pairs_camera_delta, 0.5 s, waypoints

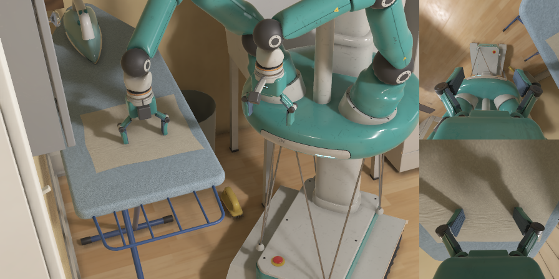R -171 -5 1869, 5 79 61, 96 -21 20, 96. L 147 -51 1713, 6 79 61, -89 -23 39, 96. Camera 1996, -6 -79 -60

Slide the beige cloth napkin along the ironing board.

R: position x=+36 y=+31 z=-38 rotation rx=-0.5 ry=-0.1 rz=-0.7 | L: position x=+0 y=+0 z=+0
